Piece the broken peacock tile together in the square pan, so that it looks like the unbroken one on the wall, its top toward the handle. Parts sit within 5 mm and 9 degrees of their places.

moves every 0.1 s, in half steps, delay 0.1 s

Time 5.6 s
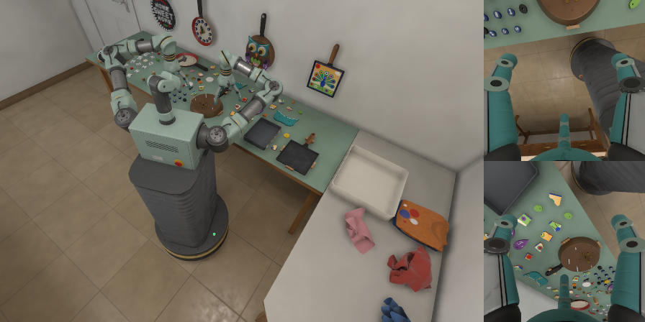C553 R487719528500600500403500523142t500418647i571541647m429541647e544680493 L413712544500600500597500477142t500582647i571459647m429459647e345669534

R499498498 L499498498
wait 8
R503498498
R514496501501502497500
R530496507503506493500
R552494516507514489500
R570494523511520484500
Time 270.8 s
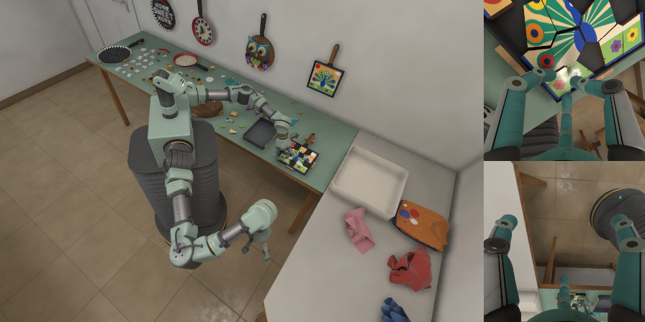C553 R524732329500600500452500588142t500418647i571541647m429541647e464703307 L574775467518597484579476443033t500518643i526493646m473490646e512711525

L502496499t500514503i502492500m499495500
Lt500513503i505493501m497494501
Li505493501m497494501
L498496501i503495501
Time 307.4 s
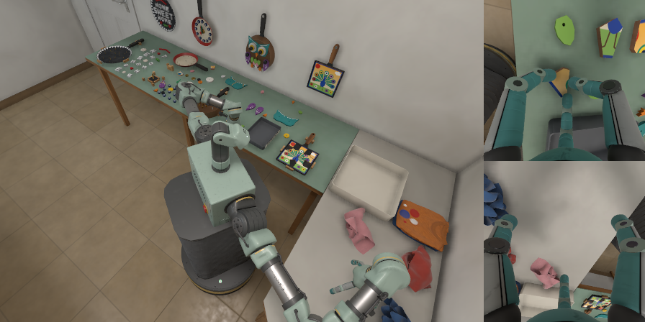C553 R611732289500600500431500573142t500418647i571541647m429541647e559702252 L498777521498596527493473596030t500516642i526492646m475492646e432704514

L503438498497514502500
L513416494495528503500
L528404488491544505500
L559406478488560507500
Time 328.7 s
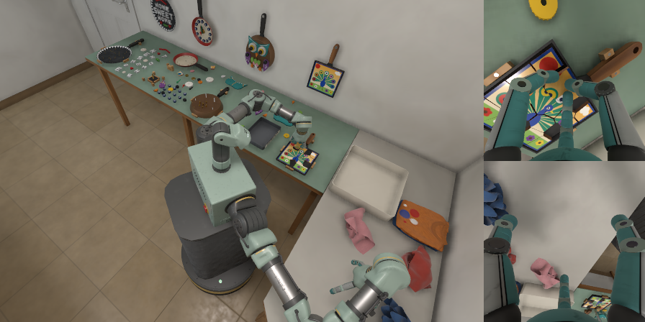C553 R612732289500600500431500573142t500418647i571541647m429541647e559703252 L600773491516596522558473576019t500509642i521495646m479495646e526703503

hold
hold
L497496499
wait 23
L496500500497498499500
L495500499495498499500
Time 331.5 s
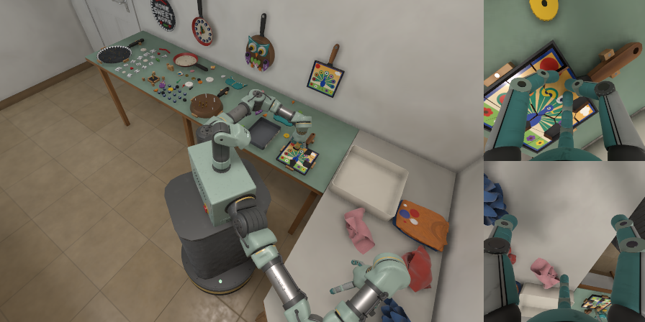C553 R612732289500600500431500573142t500418647i571541647m429541647e559703252 L600773491516596522558473577019t500509642i521495646m479495646e525703503

L495502499
L496502500
L496504500
L498504501
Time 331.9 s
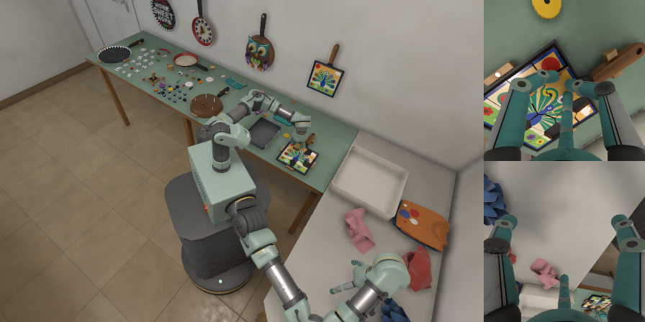C553 R612732289500600500431500573142t500418647i571541647m429541647e559703252 L600774491517597520557474578019t500509642i521495646m479495646e525704504

L498504501
L497504499
L496506500
L495506499
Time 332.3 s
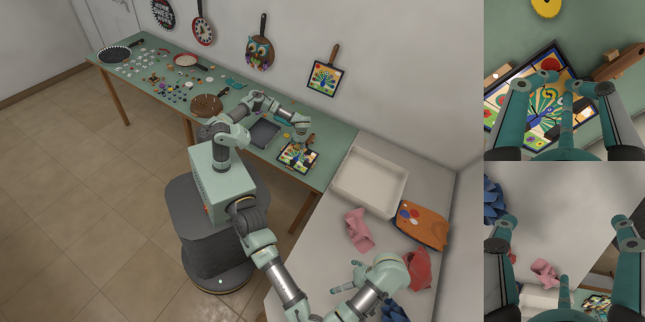C553 R612732289500600500431500573142t500418647i571541647m429541647e559703252 L600775491517597520557474578019t500509642i521495646m479495646e525705504

hold
hold
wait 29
L499498503t500501500i485505493m515505493
L500498504t500506502i490502496m509501496
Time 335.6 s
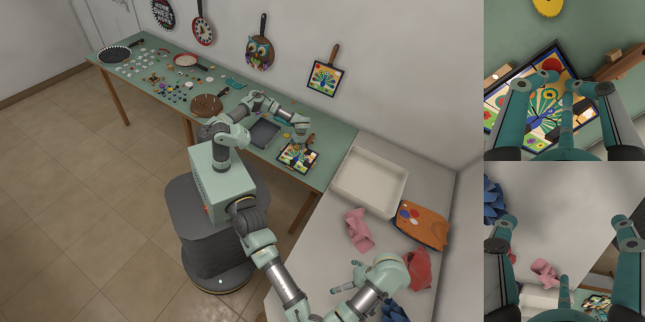C553 R612732289500600500431500573142t500418647i571541647m429541647e559703252 L600775491516597520557474578019t500509642i521495646m479495646e525705504

Lt500514504i499496499m502494499
L500498504t500517504i504493500m497490500
Li504493500m496491500
L498496501i503493501m496494501
